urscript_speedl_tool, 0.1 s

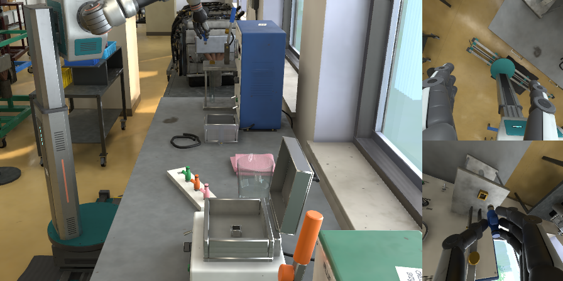R -32 341 2386, 27 92 28, -51 -10 85, 16, tips 0 -16 144, 23 14 146, 0 18 147, -23 14 146. L -395 220 2457, 0 100 0, 52 0 -86, 126, tips 0 76 145, 23 -74 147, 0 -74 147, -23 -74 147. Base. Camera 735, 0 37 93, 100 0 0

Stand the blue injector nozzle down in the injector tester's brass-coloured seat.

speedl(in_tool([-0.017, -0.058, 0.164, 0.02, 0.00, 0.04]), a=5) # right
rq_move(251) # right
set_thumb([0.000, 0.000, 0.000]) # right
set_index([0.000, 0.000, 0.000]) # right
set_middle([0.000, 0.000, 0.000]) # right
set_ring([0.000, 0.000, 0.000]) # right
speedl(in_tool([0.000, 0.000, 0.000, 0.00, 0.00, 0.00]), a=5) # left
rq_move(0) # left
set_thumb([0.000, 0.000, 0.000]) # left
set_index([0.000, 0.000, 0.000]) # left
set_middle([0.000, 0.000, 0.000]) # left
set_ring([0.000, 0.000, 0.000]) # left
set_base([0.000, 0.000, 0.00])
